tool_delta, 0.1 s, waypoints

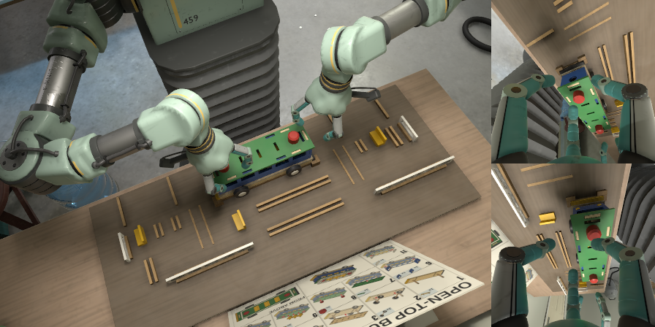R -109 739 350, 19 98 5, 29 -10 95, 64, tips 0 -40 146, 34 20 146, -35 20 146. L 101 747 467, -12 99 1, 44 6 -90, 64, tips 0 40 146, 34 -20 146, -35 -20 146. Base. Camera 914, -8 89 44, 100 9 0

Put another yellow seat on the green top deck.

R476465526485481489501t500500500i500501500m500500500 L565520519504486480501t500500500i500500500m500500500 B500501500
